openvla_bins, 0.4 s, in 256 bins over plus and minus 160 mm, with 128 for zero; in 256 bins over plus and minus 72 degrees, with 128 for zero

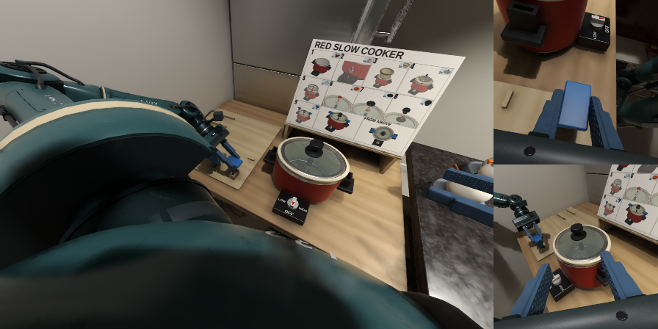R 329 34 270, -51 -39 77, 84 -40 35, 60. L -46 -13 562, 68 70 22, -49 65 -58, 31. Base. Head 50 49. Camera 504, 0 -66 -75

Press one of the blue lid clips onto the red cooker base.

128 128 128 128 128 128 138 169 70 113 128 127 127 41 128 128 128 128 128
